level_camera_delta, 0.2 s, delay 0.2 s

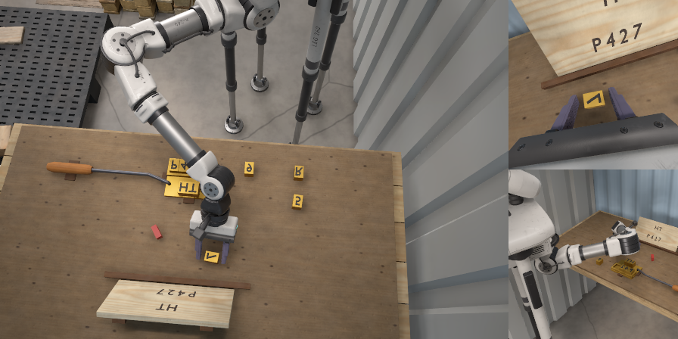R -106 1053 153, -11 76 -63, -99 0 17, 56. Base. Camera 1878, 0 94 35, 100 0 0

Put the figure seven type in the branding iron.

R500500500500500500444
